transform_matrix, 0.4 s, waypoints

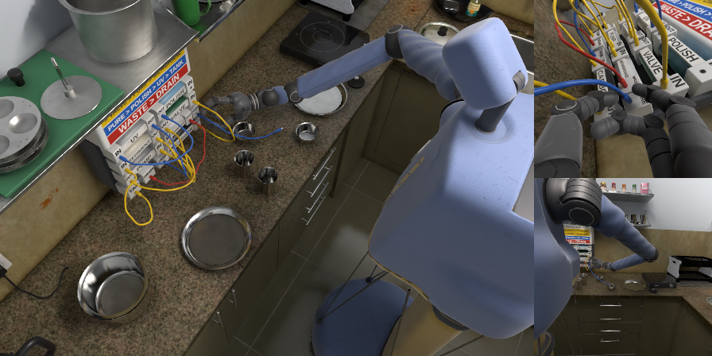R 919 -76 191, 58 82 -1, 39 -26 88, 0, tips 0 -18 170, 15 23 177, -15 -25 119. Base. Camera 107 768 1502, 30 -47 -83, -84 -54 0
matrix: -0.717 0.389 0.578 0.919 0.515 -0.264 0.816 -0.076 0.470 0.883 -0.011 0.191; gripper: 0.000; thumb: 0.000 -0.018 0.170; index: 0.015 0.023 0.177; middle: -0.015 -0.025 0.119
base: 0.000 0.000 0.000

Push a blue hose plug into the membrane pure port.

matrix: -0.683 0.287 0.672 0.912 0.583 -0.339 0.738 -0.075 0.440 0.896 0.064 0.190; index: 0.015 0.025 0.178; middle: -0.015 -0.026 0.119
